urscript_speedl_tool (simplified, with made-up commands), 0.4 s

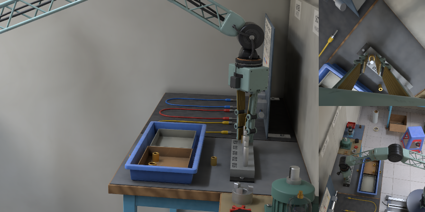R 300 547 1736, 1 100 0, 45 0 -89, 30. Camera 609, 0 25 97, 100 -1 0

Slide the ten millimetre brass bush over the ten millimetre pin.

speedl(in_tool([-0.005, 0.002, -0.094, -0.01, 0.02, 0.01]), a=5)
rq_move(216)
